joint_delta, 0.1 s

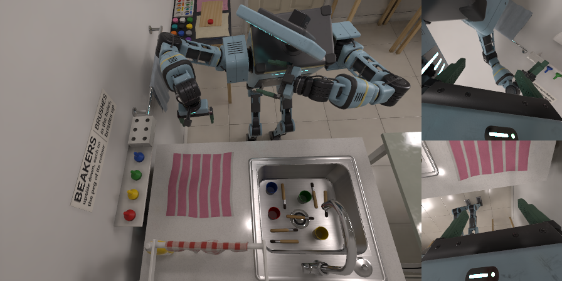R joints 25 121 22 102 124 -98 22, 403 -442 1130, 0 0 -100, 0 -100 0, 110. L joints 131 16 -74 103 -18 40 -31, 301 -152 1239, -55 -83 -13, 79 -46 -39, 110. Torso joints 373. Base. Camera 928 -329 1975, -45 -7 -89, 7 99 -11

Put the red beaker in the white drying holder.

R502501501498502497499500 L494519489530604363613500 T499
